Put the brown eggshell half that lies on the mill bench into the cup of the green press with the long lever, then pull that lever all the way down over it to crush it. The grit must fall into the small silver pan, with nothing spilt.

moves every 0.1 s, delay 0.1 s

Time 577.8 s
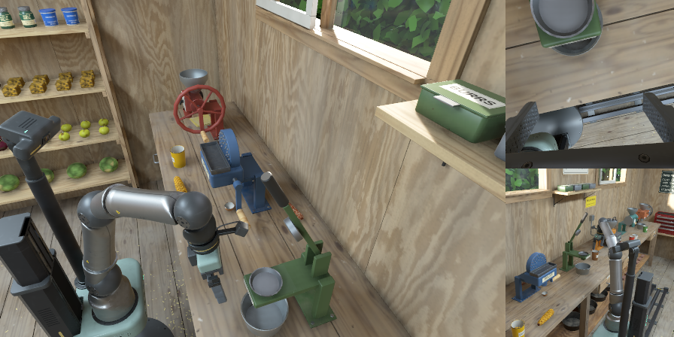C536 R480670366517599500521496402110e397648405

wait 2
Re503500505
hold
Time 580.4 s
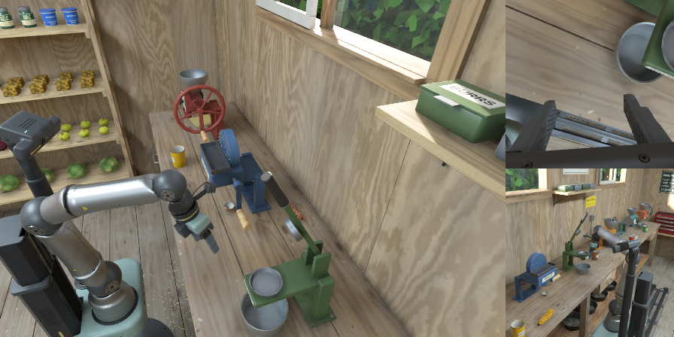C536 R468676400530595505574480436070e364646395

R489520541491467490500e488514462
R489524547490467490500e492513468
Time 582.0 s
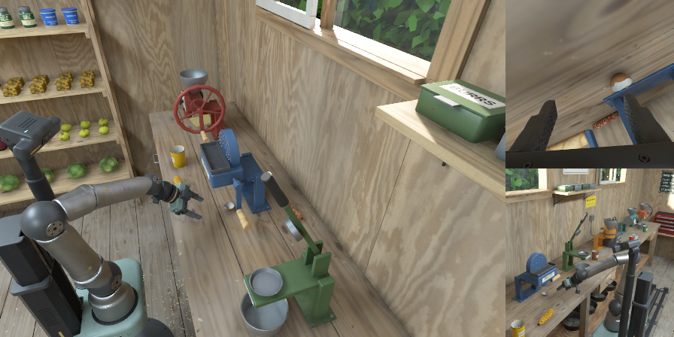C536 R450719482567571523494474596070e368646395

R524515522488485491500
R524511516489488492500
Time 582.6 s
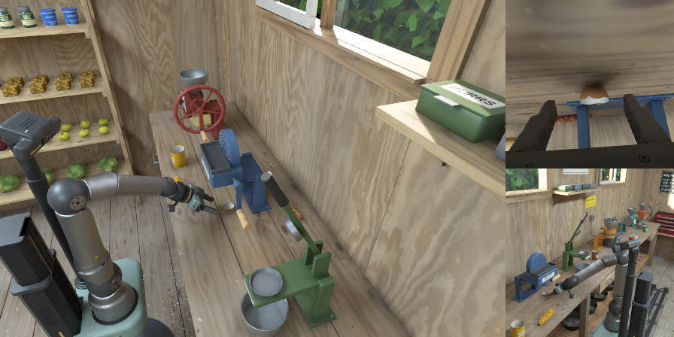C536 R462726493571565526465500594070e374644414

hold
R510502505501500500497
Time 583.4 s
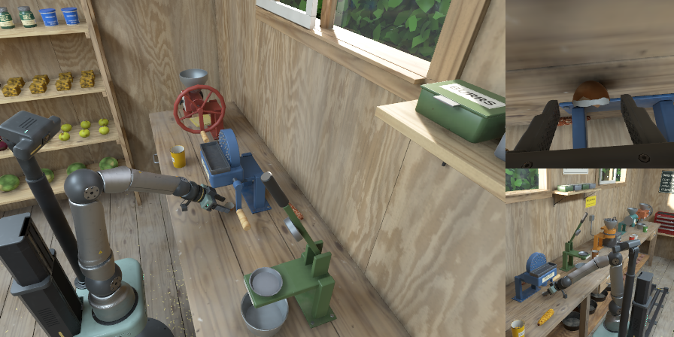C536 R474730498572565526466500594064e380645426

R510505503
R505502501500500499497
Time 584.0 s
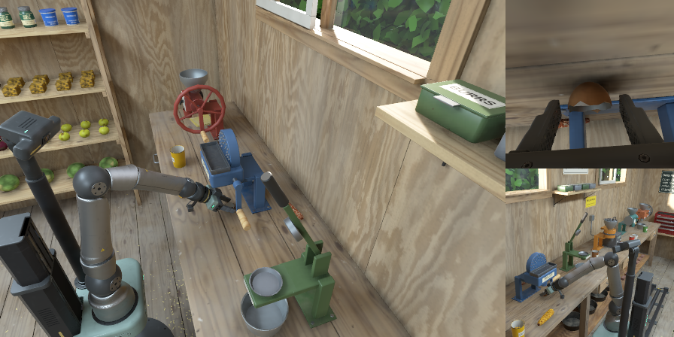C536 R479732500572564526466500594061e382646431

R500500500500500500497
hold
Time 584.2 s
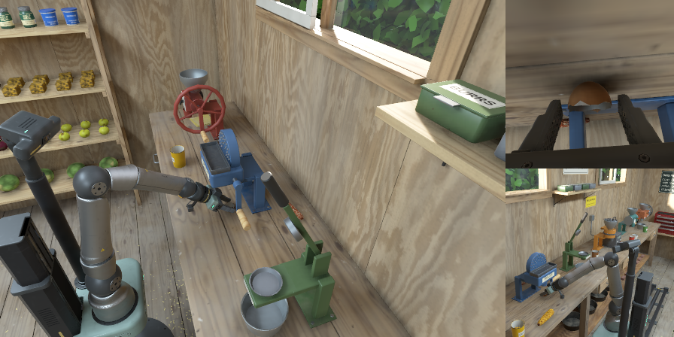C536 R479732500572564526466500594058e382646431

R500500500500500500497
hold
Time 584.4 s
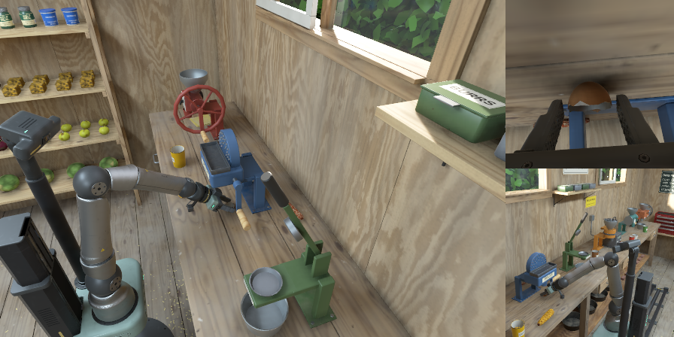C536 R479732500572564526466500594055e382646431

R500500500500500500497
hold
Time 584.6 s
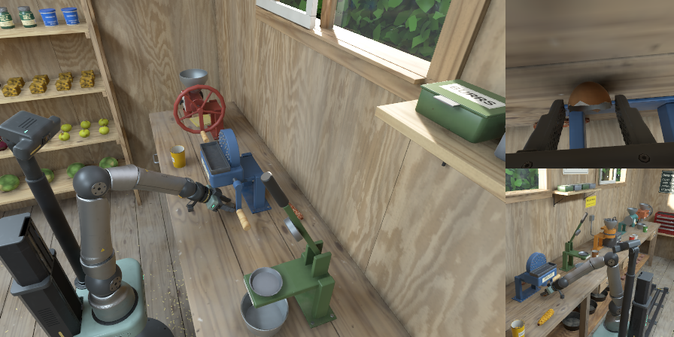C536 R479732500572564526466500594052e382646431

R500500500500500500497
hold
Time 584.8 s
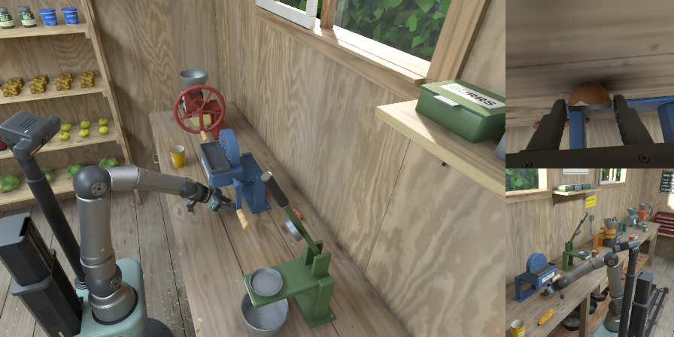C536 R479732500572564526466500594049e382646431

R500500500500500500497
hold
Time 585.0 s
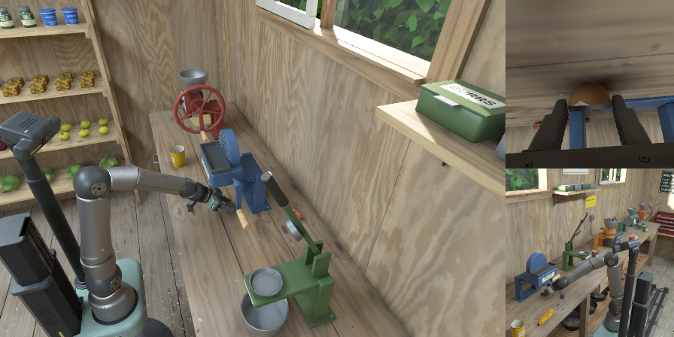C536 R479732500572564526466500594046e382646431

R500500500500500500497
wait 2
R500500500500500500496
R500500500500500500508
hold
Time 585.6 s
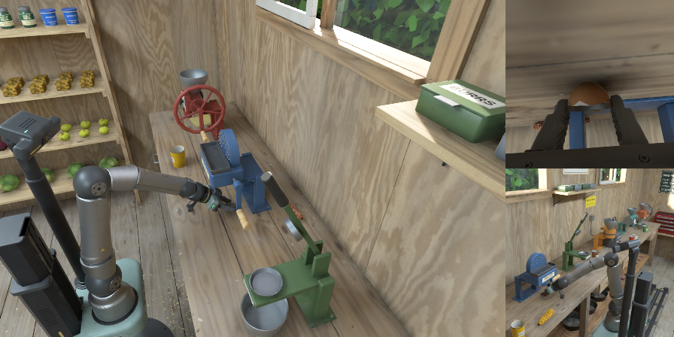C536 R479732500572564526466500594043e382646431

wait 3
R494495488
R487489474
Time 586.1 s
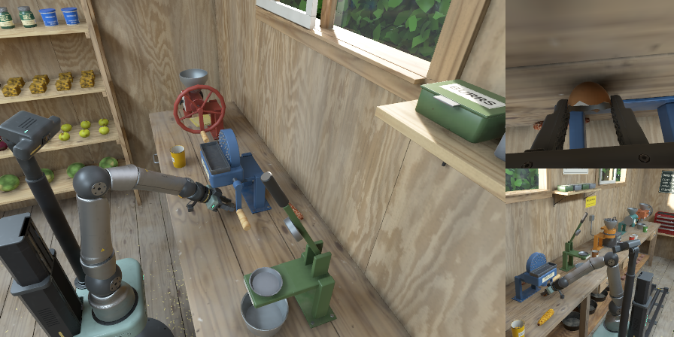C536 R478732500572564526466500594043e382646431

R484484463
R485485457
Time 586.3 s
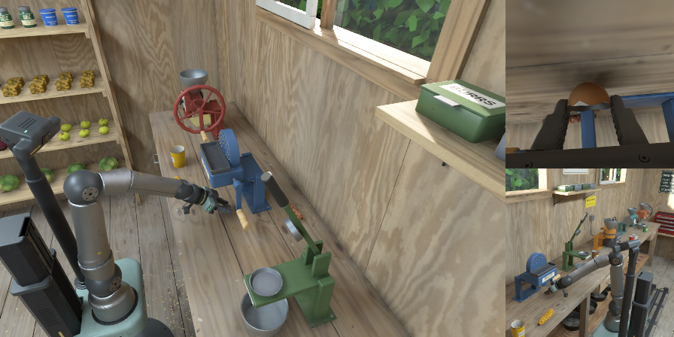C536 R475729493572564526466500594043e379645424

R489485452
R494487451e482504451
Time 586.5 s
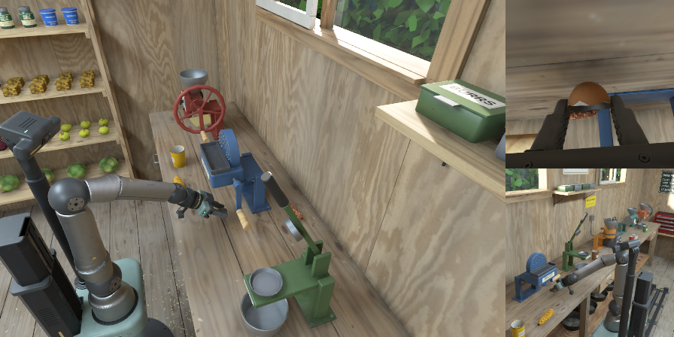C536 R472725482572564526466500594043e375644414

R500489452500504502500
R505492453499509503500
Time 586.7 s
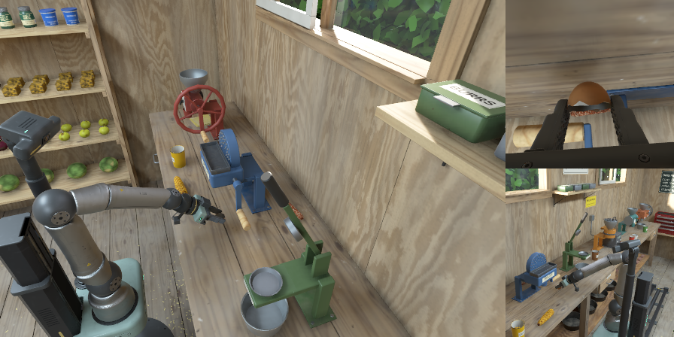C536 R471723471572564526467500594043e370645403

R510495453499514504500
R515496454500517504500
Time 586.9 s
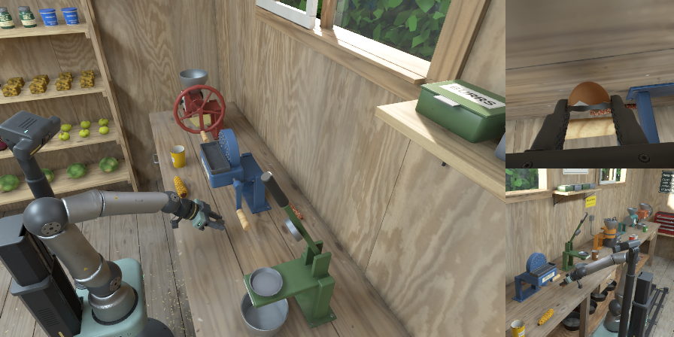C536 R472721461572566519475499597043e368646396

R521497454500518503500
R525498452499518503500
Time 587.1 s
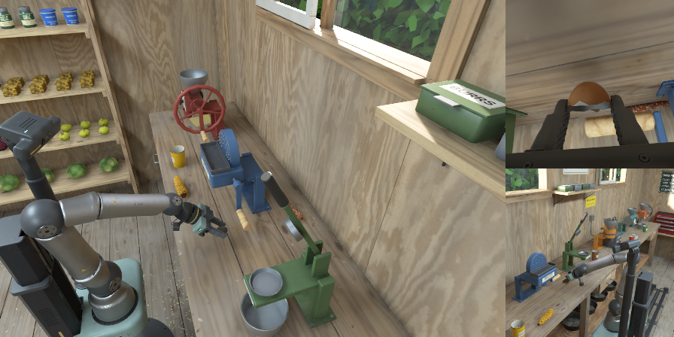C536 R476720450572568510488498599043e366646394

R526500452499517502500e508497511
R526500454499516501500e510497513
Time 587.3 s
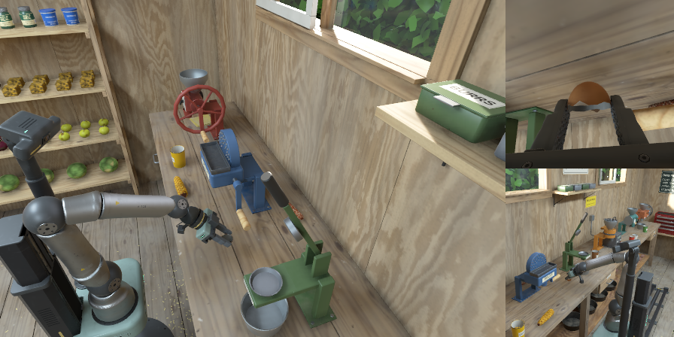C536 R482720440571570500501499600043e367646396

R524499459499514501500
R522499464500512500500
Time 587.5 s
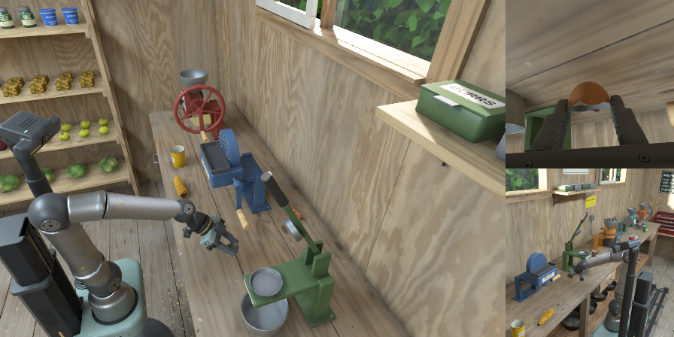C536 R487720430570571491513500599043e369645399

R518499470500510500500
R513500478499508500500
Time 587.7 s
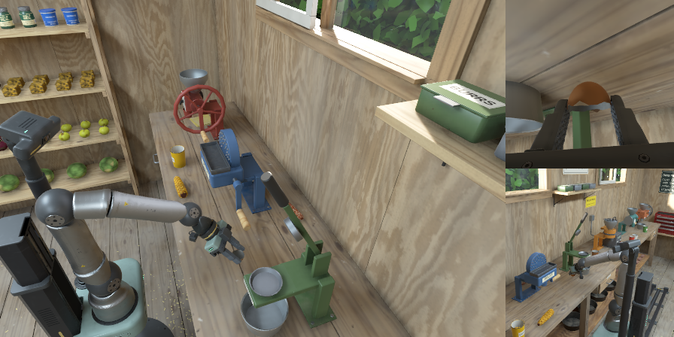C536 R492720422569571485522499598043e371645403

R507500488499505500500
hold
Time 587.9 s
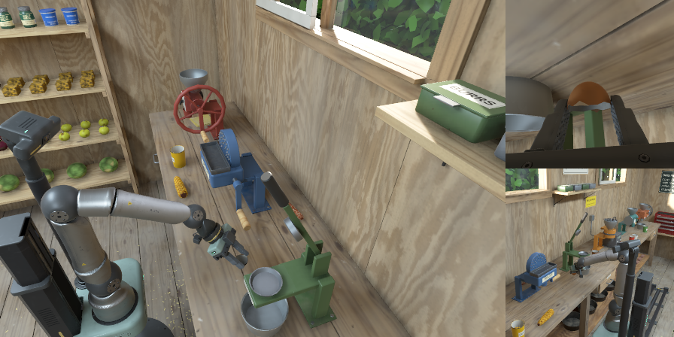C536 R495720418568571481527500596043e374644406

hold
hold
R500499500
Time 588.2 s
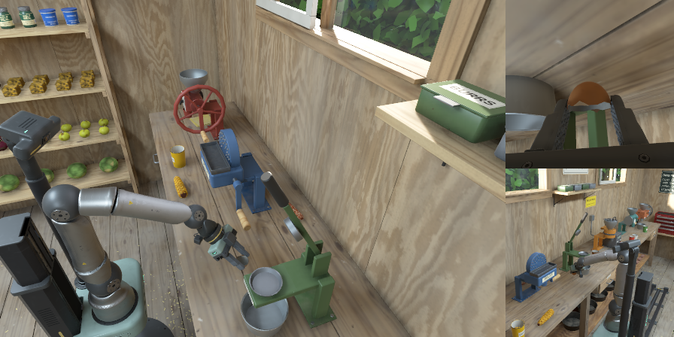C536 R495720417568571480528500596043e374644407

R500495500e500495498
R500490500e500490498
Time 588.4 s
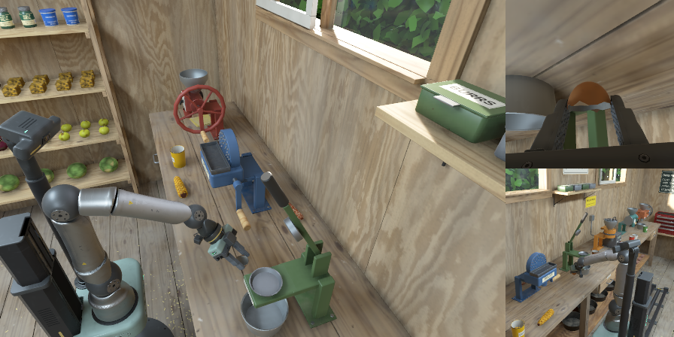C536 R495720417568571480528500596043e374644407

R500485501e500485500
R500481501e499482500
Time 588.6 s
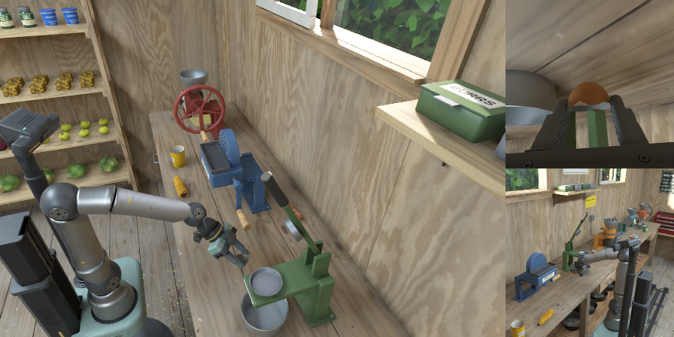C536 R495717417568571480528500596043e374642406

R500477500e499481499
R500476500e498481498
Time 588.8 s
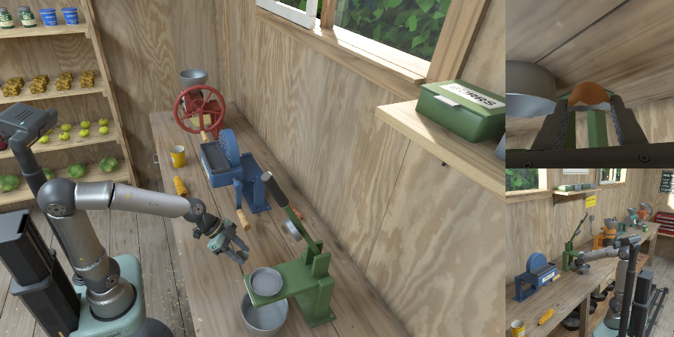C536 R495712417568571480528500596043e374638406

R500479500e499481499
R500482500e500481500
